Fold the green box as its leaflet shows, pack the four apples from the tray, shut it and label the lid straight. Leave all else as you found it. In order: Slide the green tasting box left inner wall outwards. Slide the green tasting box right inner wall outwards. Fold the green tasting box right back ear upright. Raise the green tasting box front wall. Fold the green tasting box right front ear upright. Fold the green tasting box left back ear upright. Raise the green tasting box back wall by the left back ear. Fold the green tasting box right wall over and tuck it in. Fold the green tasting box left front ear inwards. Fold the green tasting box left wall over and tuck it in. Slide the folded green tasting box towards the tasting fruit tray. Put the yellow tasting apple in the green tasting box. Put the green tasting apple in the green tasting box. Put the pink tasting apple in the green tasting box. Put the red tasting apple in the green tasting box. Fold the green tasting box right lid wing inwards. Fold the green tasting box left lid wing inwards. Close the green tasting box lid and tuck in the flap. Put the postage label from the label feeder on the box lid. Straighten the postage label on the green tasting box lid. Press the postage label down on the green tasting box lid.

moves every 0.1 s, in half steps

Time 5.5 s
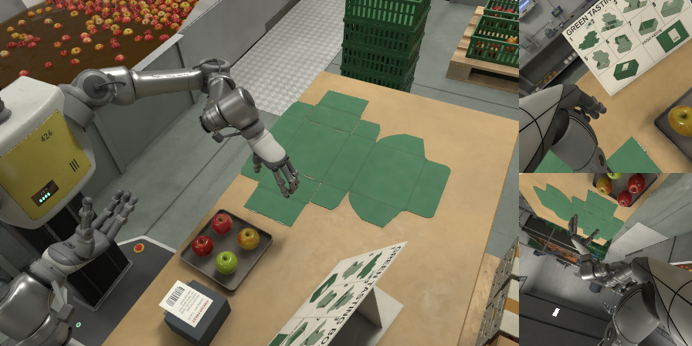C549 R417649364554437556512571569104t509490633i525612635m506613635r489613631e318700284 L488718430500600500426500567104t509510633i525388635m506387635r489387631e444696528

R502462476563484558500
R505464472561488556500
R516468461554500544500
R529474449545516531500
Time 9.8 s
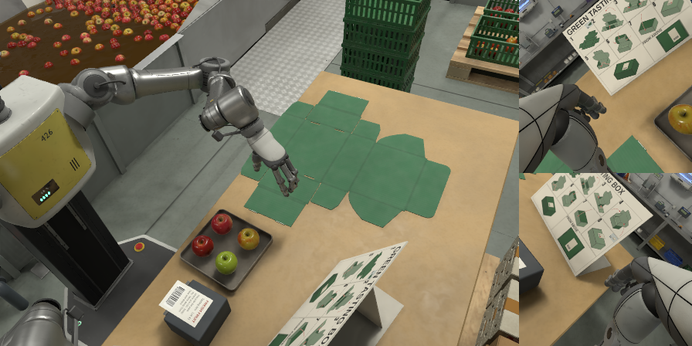C549 R421718303501600501598500479104t509490633i525612635m506613635r489613631e318704287 L488717432500600501426500567104t509510633i525388635m506387635r489387631e444696529

B494522499
B492528498
B490534498
B488539498
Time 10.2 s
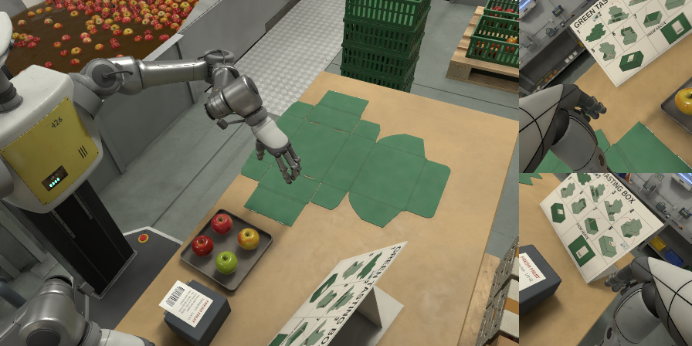C549 R423718316501600500598499478104t509490633i525612635m506613635r489613631e320704299 L491717444500600500426500568104t509510633i525388635m506387635r489387631e446696540

B486544498
B484549497
B483553497
B482557497
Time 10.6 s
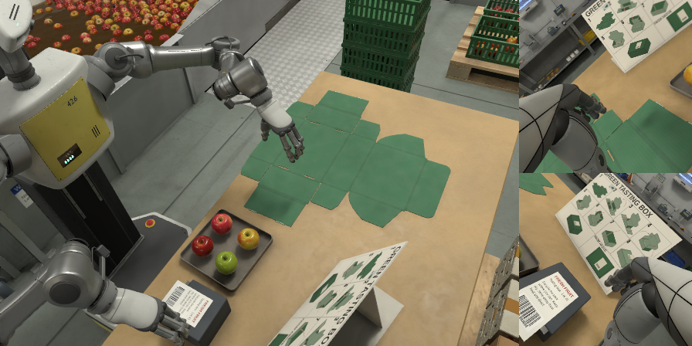C549 R426718337501600500597499478104t509490633i525612635m506613635r489613631e322704319 L494717465500600500427500568104t509510633i525388635m506387635r489387631e451696560

B481561497
L500500502 B480565497
B480568497
B479570496
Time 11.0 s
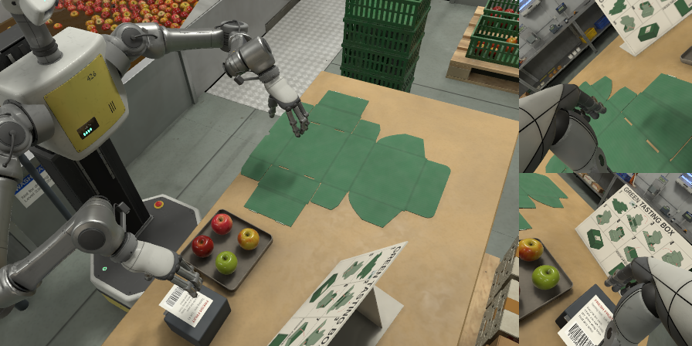C549 R430717364501600500597499477104t509490633i525612635m506613635r489613631e326704347 L500717491500600500428500569104t509510633i525388635m506387635r489387631e457696586

B478571496
B477572496
B478573497
R498498502 B478572496
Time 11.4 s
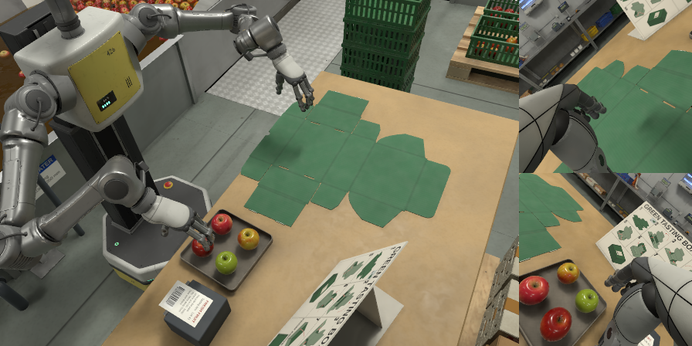C549 R435717394501600500597499476104t509490633i525612635m506613635r489613631e331704378 L506717521500600500428500570104t509510633i525388635m506387635r489387631e464696616

B478572496
B478570496
B479569497
B479567497
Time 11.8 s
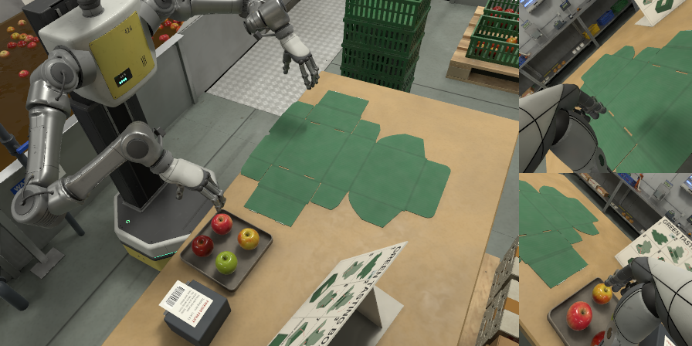C549 R440718423501600500597499474104t509490633i525612635m506613635r489613631e336704408 L513717549500600500429500571104t509510633i525388635m506387635r489387631e472696645

B480564497
B481560497
B483556497
B484552497
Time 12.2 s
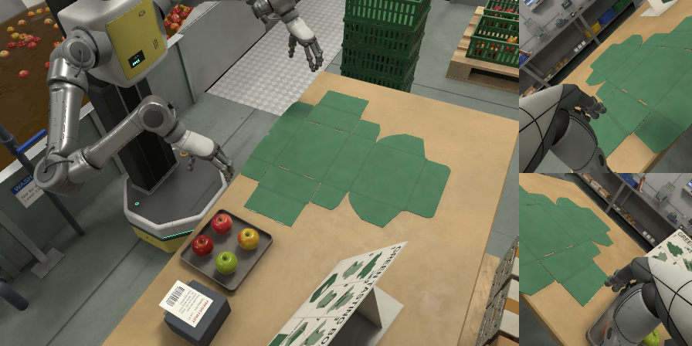C549 R445717448501600500596499474104t509490633i525612635m506613635r489613631e340704435 L518717573500600500430500571104t509510633i525388635m506387635r489387631e478696670

B486547497
B487542498
B489537498
B490531499
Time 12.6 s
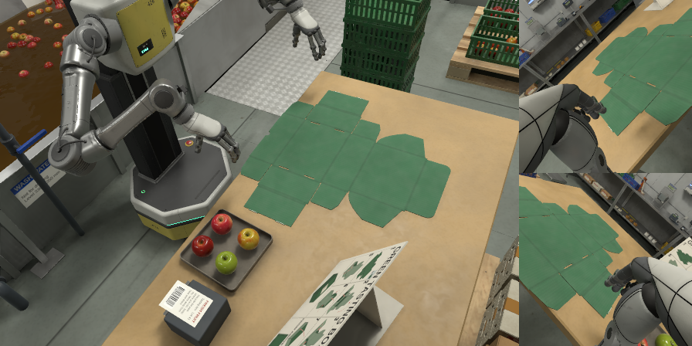C549 R448717465501600500596499473104t509490633i525612635m506613635r489613631e344704453 L523718589500600500430500572104t509510633i525388635m506387635r489387631e483696687

B492525499
B494519499
B496512499
B498506499
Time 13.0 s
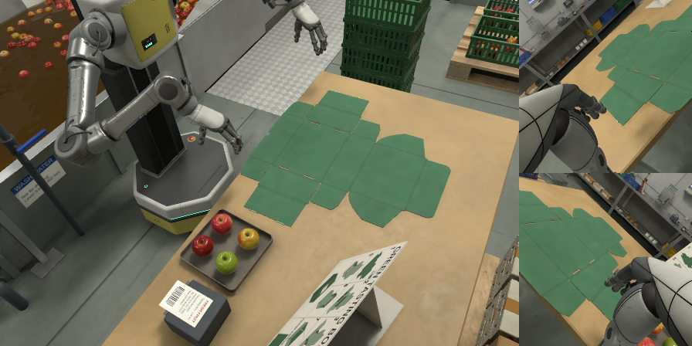C549 R450717472500600500596500473104t509490633i525612635m506613635r489613631e345704462 L524718596500600500430500572104t509510633i525388635m506387635r489387631e486696695

hold
hold
hold
hold
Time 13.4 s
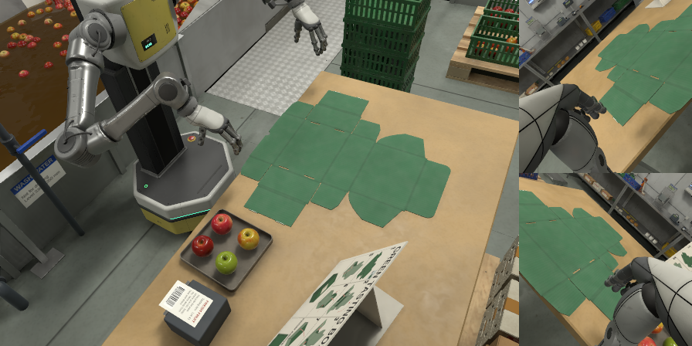C549 R449718471501600500596499473104t509490633i525612635m506613635r489613631e345704462 L524717596500600500430500572104t509510633i525388635m506387635r489387631e486696696

hold
hold
hold
R515504489 L512504485
